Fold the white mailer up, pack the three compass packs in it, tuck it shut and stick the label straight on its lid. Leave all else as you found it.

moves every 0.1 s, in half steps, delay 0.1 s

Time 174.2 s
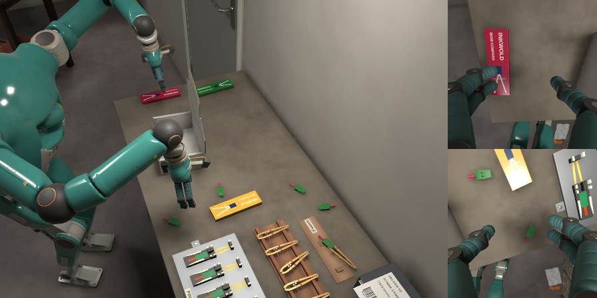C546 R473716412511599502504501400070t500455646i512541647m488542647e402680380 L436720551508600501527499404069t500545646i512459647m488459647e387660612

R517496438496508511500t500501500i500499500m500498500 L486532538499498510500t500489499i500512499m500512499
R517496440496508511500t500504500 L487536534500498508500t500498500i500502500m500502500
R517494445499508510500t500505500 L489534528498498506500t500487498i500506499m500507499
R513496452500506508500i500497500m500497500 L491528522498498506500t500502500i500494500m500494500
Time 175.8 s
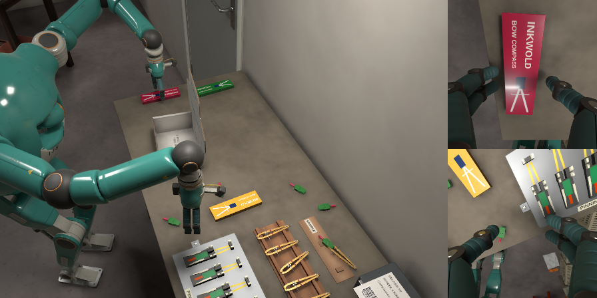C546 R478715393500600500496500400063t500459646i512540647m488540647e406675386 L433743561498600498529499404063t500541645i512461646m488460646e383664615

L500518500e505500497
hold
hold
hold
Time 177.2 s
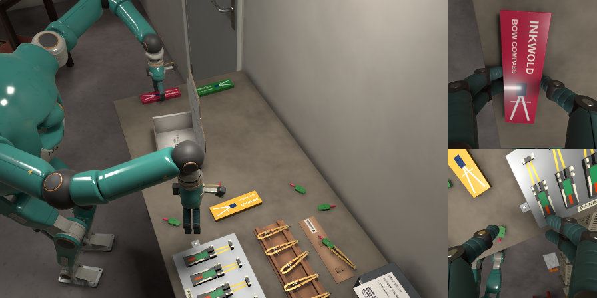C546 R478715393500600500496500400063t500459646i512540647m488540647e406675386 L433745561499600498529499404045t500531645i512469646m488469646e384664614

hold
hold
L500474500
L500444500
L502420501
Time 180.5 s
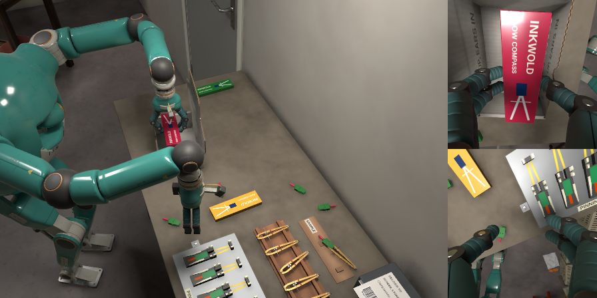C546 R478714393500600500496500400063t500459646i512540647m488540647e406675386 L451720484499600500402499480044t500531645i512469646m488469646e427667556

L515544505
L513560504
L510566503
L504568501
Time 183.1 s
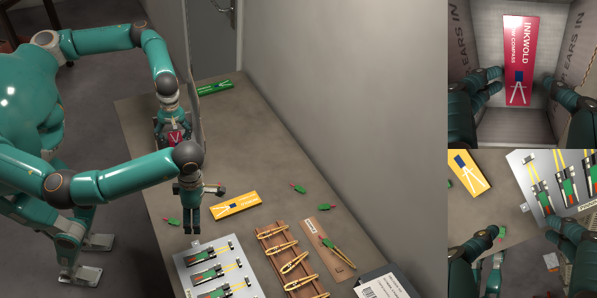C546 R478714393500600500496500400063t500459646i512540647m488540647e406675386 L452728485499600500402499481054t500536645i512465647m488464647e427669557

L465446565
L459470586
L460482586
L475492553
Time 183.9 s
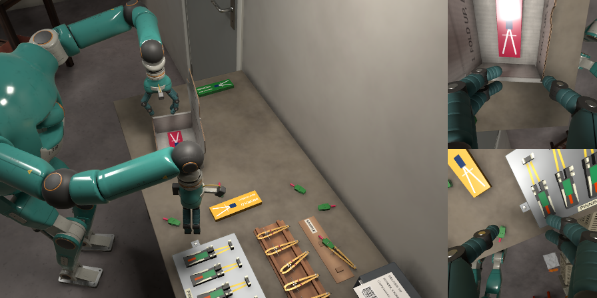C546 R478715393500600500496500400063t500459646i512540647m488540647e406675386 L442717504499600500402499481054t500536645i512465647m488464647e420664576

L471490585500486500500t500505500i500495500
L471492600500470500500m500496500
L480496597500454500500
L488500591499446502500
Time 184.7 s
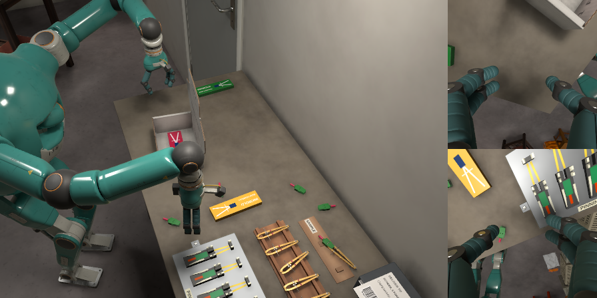C546 R478714393500600500496500400063t500459646i512540647m488540647e406675386 L438716540499600499430499428064t500541645i512460647m488460647e396661606

L534504571500444500500
L552506567502444501500
L571508560502444501500
L587508550501448498500
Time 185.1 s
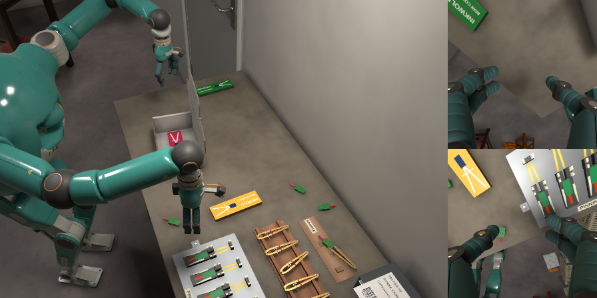C546 R478714393500600500496500400063t500459646i512540647m488540647e406675386 L447717555498600499467498406064t500541645i512460647m488460647e394662608

L594510542501452498500e541506471
L597514539502452501500
L597516539503452499500
L591532537501456498500
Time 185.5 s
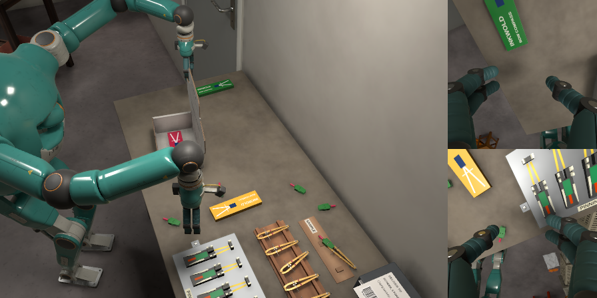C546 R478714393500600500496500400063t500459646i512540647m488540647e406675386 L469719564498600498505498400064t500541645i512460647m488460647e404664600

L585546535501460498500
L573548529503466499500
L557542520503474499500
L531526510501486498500
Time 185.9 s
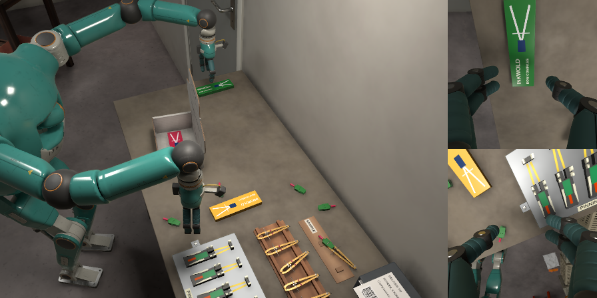C546 R478715393500600500496500400063t500459646i512540647m488540647e406675386 L486728571498600498534499406064t500541645i512460647m488460647e415671588

hold
hold
L500498500501500498500
hold
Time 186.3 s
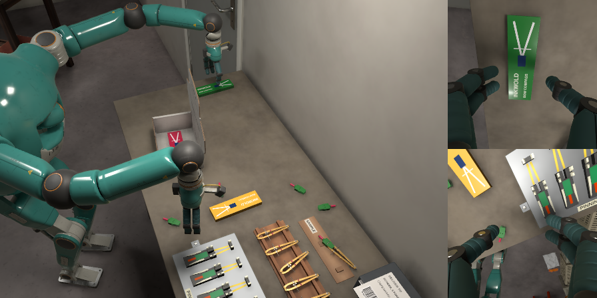C546 R478714393500600500496500400063t500459646i512540647m488540647e406675386 L489731571499600498538498407064t500541645i512460647m488460647e415672588

L503504499
L503522499
L502542501500502500500
L501548503
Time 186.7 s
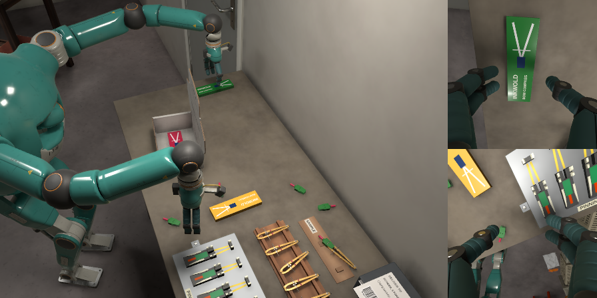C546 R478714393500600500496500400063t500459646i512540647m488540647e406675386 L489734571500600498538498407064t500541645i512460647m488460647e416674588

L502544501
L500538500
L500530500
L500518500
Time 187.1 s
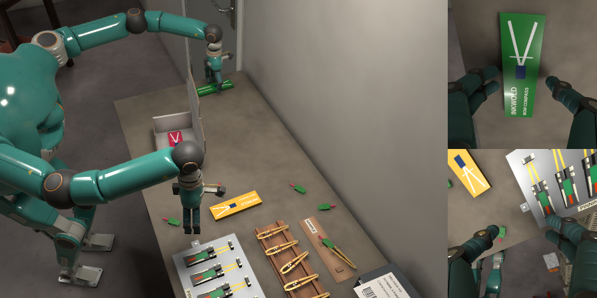C546 R478715393500600500496500400063t500459646i512540647m488540647e406675386 L489743571500600498537498407064t500541645i512460647m488460647e416678587

hold
hold
Lt500492500i500508500m500508500
Lt500488500i500512500m500512500
Lt500488500i500512500m500512500
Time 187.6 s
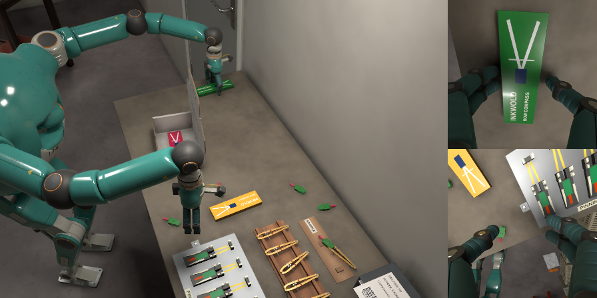C546 R478714393500600500496500400063t500459646i512540647m488540647e406675386 L489744572500600498537498407058t500538646i512463647m488463647e416678587

Lt500489500i500512500m500512500
Lt500497499i500502499m500502499
Lt500492497i500505498m500505498
Lt500486495i500509497m500509497
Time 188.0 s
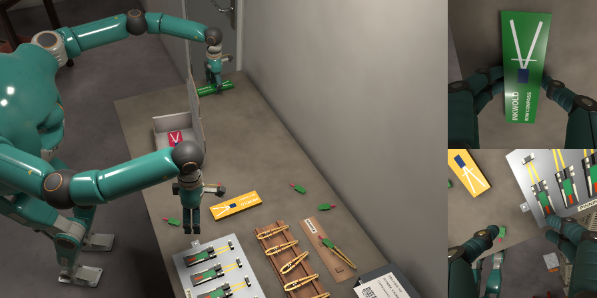C546 R478715393500600500496500400063t500459646i512540647m488540647e406675386 L489744571500600498537498407046t500532646i512469646m488469647e416678587

Lt500486496
Lt500486497i500511498m500512498
Li500512498
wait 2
L500474500
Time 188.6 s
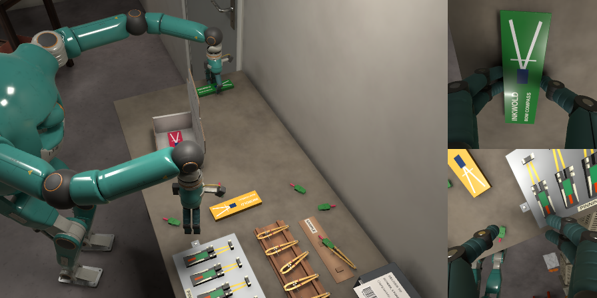C546 R478714393500600500496500400063t500459646i512540647m488540647e406675386 L489744571500600498537498407045t500531645i512469646m488469646e416678587

L502444501
L502416501
L496402499500502500500
L482402492500510500500
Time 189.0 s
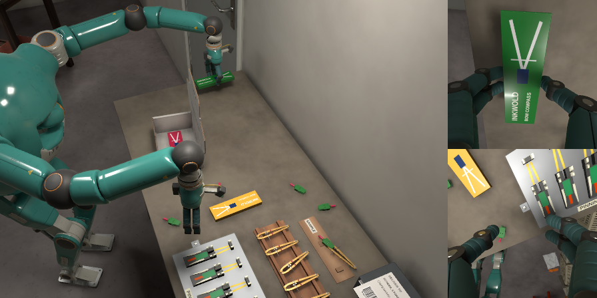C546 R478714393500600500496500400063t500459646i512540647m488540647e406675386 L489728571500600498536498407045t500531645i512469646m488469646e415671587

L463412484500518500500
L437444474500530500500
L413476464500542500500e444472558
L401496461499548502500
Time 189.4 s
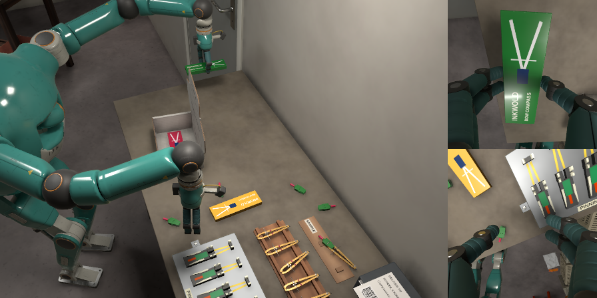C546 R478715393500600500496500400063t500459646i512540647m488540647e406675386 L476715567501600499515499401045t500531645i512469646m488469646e406663597

L400502458499548502500
L401506456499548502500
L403504455499550502500
L411502451499554502500
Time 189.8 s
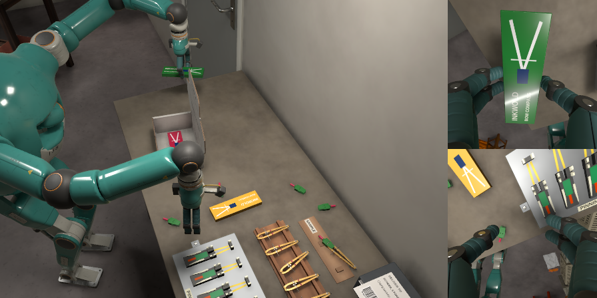C546 R478715393500600500496500400063t500459646i512540647m488540647e406675386 L453715558500600500477500403045t500531645i512469646m488469646e395661607

L422502442497556501500
L441504433497558501500
L462502427499558502500
L481500421499556502500e544502468
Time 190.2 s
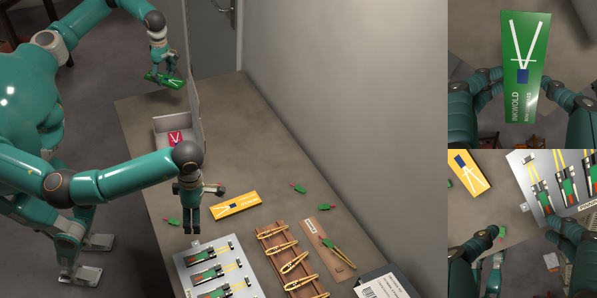C546 R478714393500600500496500400063t500459646i512540647m488540647e406675386 L439716545500600499438500421045t500531645i512469646m488469646e395661607

L494500419499556502500e554500456
L503500417499558502500e558504449
L510498415499556502500e560508443
L514500408500554500500e560508435
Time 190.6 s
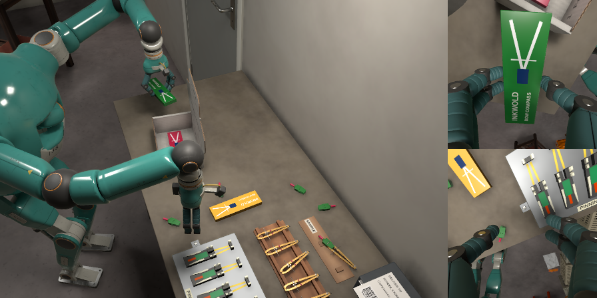C546 R478715393500600500496500400063t500459646i512540647m488540647e406675386 L439716527499600500411499455045t500531645i512469646m488469646e408662595

L520502403498548499500
L527508401498532499500
L534510399498518499500
L537514401
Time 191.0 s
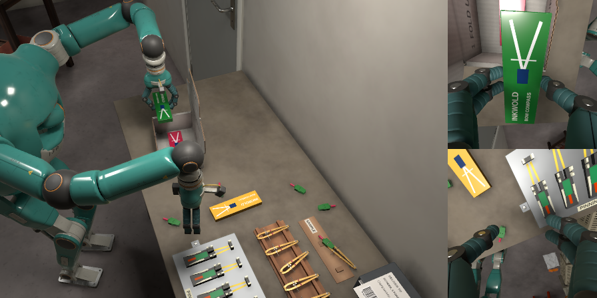C546 R478714393500600500496500400063t500459646i512540647m488540647e406675386 L444717505499600499402499481045t500531645i512469646m488469646e420664577

L538514405
L535512417
L527510433
L516504463
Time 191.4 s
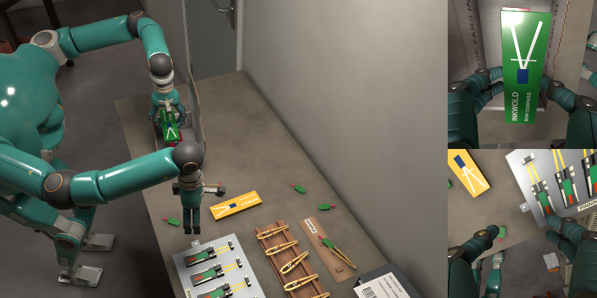C546 R478715393500600500496500400063t500459646i512540647m488540647e406675386 L451720486498600499402498481045t500531645i512469646m488469646e427667558

L505500489
hold
hold
L506528502e499504502
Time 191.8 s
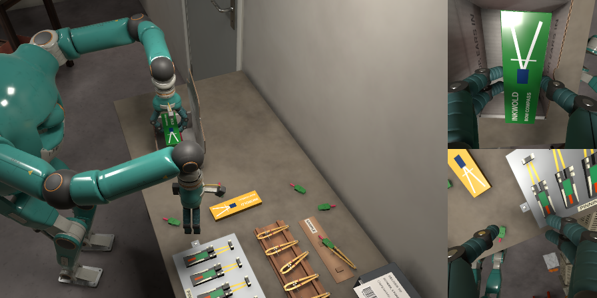C546 R478714393500600500496500400063t500459646i512540647m488540647e406675386 L451720484499600499402499481045t500531645i512469646m488469646e427667556

L510556503e502518501
L508572502e504536499
L503576503
L502556501
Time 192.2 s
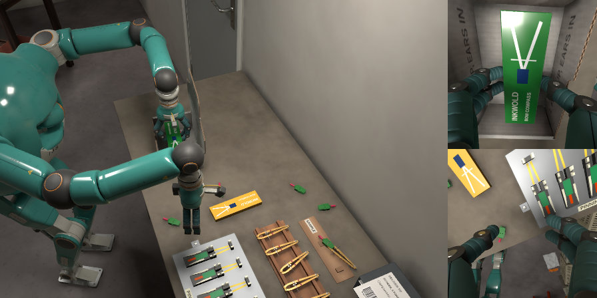C546 R478715393500600500496500400063t500459646i512540647m488540647e406675386 L453736485499600499402498481045t500531645i512469646m488469646e428674556

L500538500
L500518500
hold
hold
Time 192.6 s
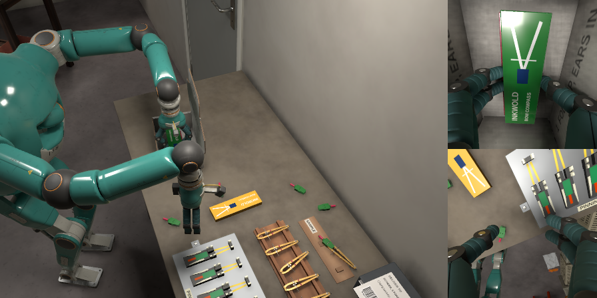C546 R478714393500600500496500400063t500459646i512540647m488540647e406675386 L453739485499600499402499481045t500531645i512469646m488469646e428676556

L500500500t500489498i500508499m500508499
Lt500496500i500503500m500503500
Lt500501500i500499500m500499500
Lt500502500i500498500m500498500
Lt500503500i500497500m500497500
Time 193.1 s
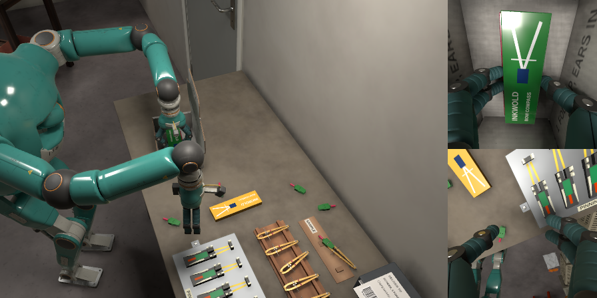C546 R478715393500600500496500400063t500459646i512540647m488540647e406675386 L453740485499600499402499481049t500533646i512467647m488467647e428676556

Lt500503500i500497500m500497500
hold
hold
Lt500501500
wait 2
L496466499
L492432500
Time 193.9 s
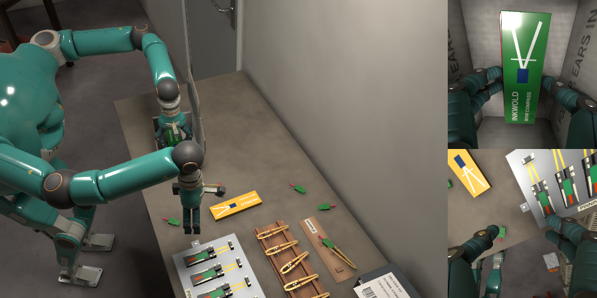C546 R478715393500600500496500400063t500459646i512540647m488540647e406675386 L453739485499600499402498481054t500536646i512465647m488465647e428675557

L486410506502494501500
L478406518502486501500
L467422544500468500500
L463446566500454500500
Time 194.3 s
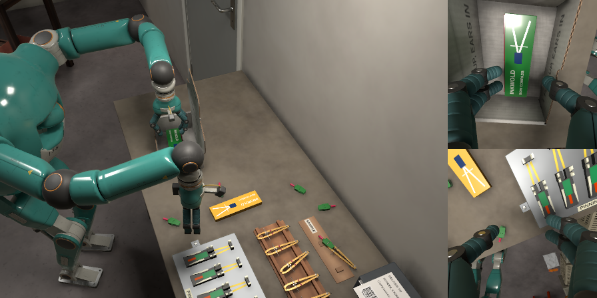C546 R478715393500600500496500400063t500459646i512540647m488540647e406675386 L449719488499600499404499473054t500536646i512465647m488465647e425665562

L474472549500466500500
hold
L500502500501498503500
hold
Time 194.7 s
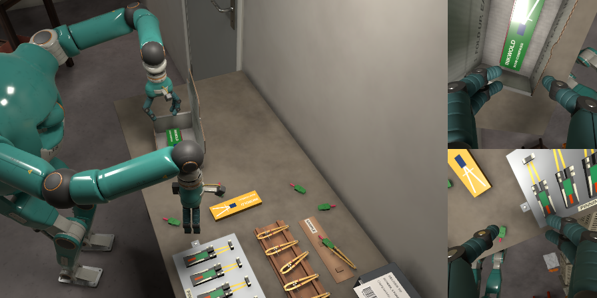C546 R478714393500600500496500400063t500459646i512540647m488540647e406675386 L445714496500600499411499454054t500536646i512465647m488465647e423663569

L498498506500496500500t500496500i500504500m500504500e496490505
L482482538500472500500t500495500i500505500m500505500
L465466571500448500500t500495500i500505500m500505500
L465464583500434500500t500495500i500505500m500505500
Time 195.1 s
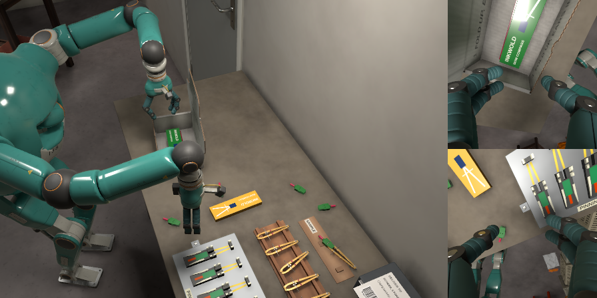C546 R478715393500600500496500400063t500459646i512540647m488540647e406675386 L442712502499600500419499441048t500533646i512468647m488468647e419660577

L477468579500428500500t500495500i500505500m500505500
L486474571499428502500t500496499i500503499m500503499
L492478565499428502500t500498500i500503500m500503500e457480549
L497480564502428501500t500495499i500503499m500503499
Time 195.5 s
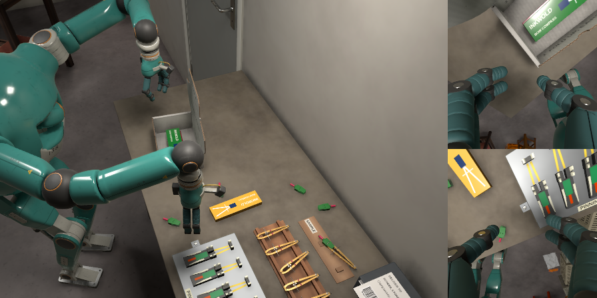C546 R478715393500600500496500400063t500459646i512540647m488540647e406675386 L438705519499600499461499408038t500528645i512473646m488473646e409656591

L497480564502428501500t500499500i500501500m500501500
L497480564500428500500
L497480562500428500500
L498482560502432501500t500501500
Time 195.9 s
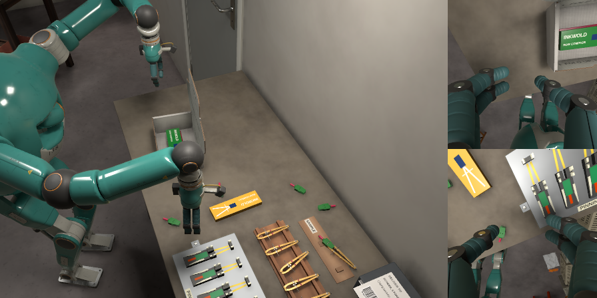C546 R478715393500600500496500400063t500459646i512540647m488540647e406675386 L438701533500600499515499401034t500526645i512474646m488474646e400654600

L498484554502440501500t500501500
L498490533500464500500
L499496510500488500500
hold
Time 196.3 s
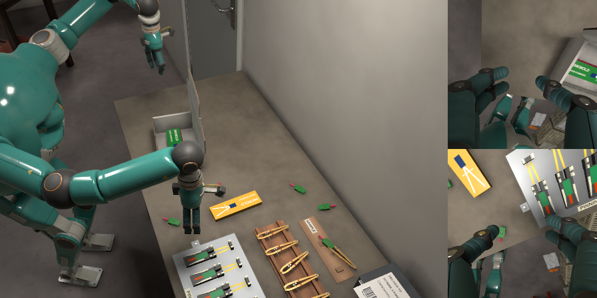C546 R478714393500600500496500400063t500459646i512540647m488540647e406675386 L437698542500600499549499413035t500527645i512474646m488474646e395653604

hold
hold
B500497504
B500492510
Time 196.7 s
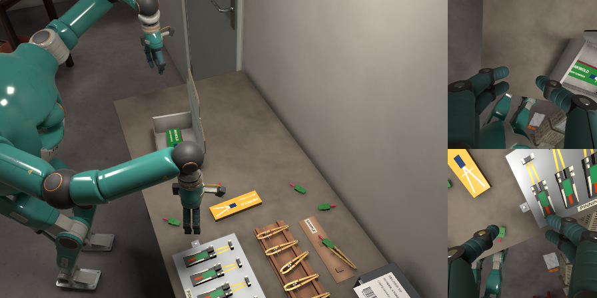C546 R478714393500600500496500400063t500459646i512540647m488540647e406675386 L437698542500600500549500413036t500527645i512474646m488474646e395653604

L501500498 B499487517
B499482523
B499477529
B499473534
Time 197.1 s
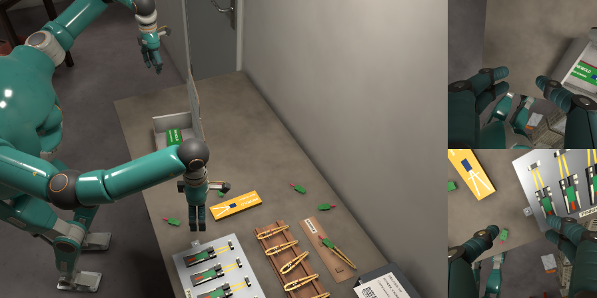C546 R482714396500600500502500400063t500459646i512540647m488540647e412675385 L433698543500600500554500416036t500527645i512474646m488474646e386653601

B499470538
B499467541
B499466544
B500465545
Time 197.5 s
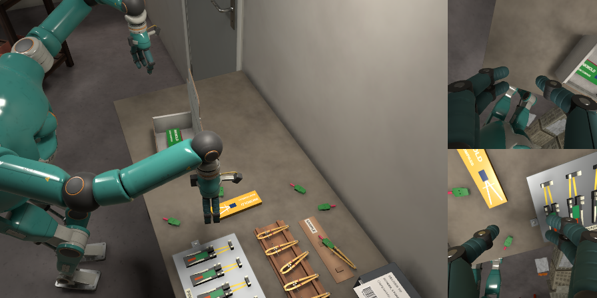C546 R491714403500600500514500401063t500459646i512540647m488540647e423675383 L424698542500600500564500423036t500527645i512474646m488474646e370653594

B500464545
B499465544
B499467542
B499470539
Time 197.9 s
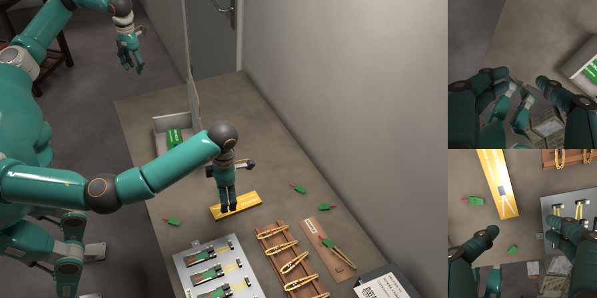C546 R499715411500600500528500404063t500459646i512540647m488540647e434675383 L414698540500600500574500433036t500527645i512474646m488474646e353653584

B499473535
B499477530
B500481525
B500486518
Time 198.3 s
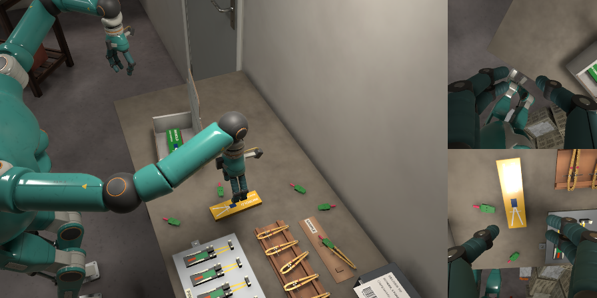C546 R505715419500600500537500407063t500459646i512540647m488540647e443675383 L407698538500600500580500441036t500527645i512474646m488474646e342653577

B499491512
B499496505
hold
hold
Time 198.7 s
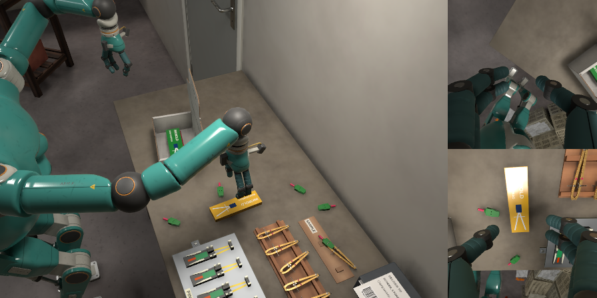C546 R506714421500600500540500408063t500459646i512540647m488540647e444675384 L404698537500600500582500443036t500527645i512474646m488474646e340653574

hold
hold
hold
R503532505
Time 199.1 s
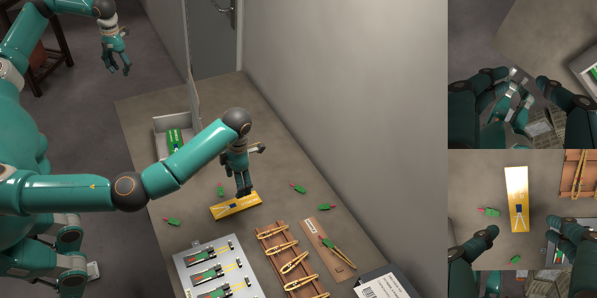C546 R506715421500600500540500408063t500459646i512540647m488540647e444675384 L405698537500600500582500443036t500527645i512474646m488474646e340653575

R505564512
R504574514500498500500
R505566512
R502540507
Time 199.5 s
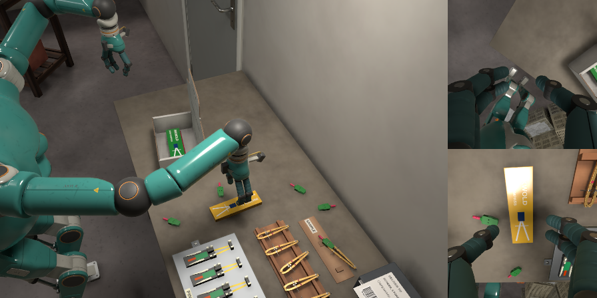C546 R507729424500600500541500409063t500459646i512540647m488540647e445682385 L405698537500600500582500443036t500527645i512474646m488474646e340653575

hold
R499500502
hold
R500504500
R500522500
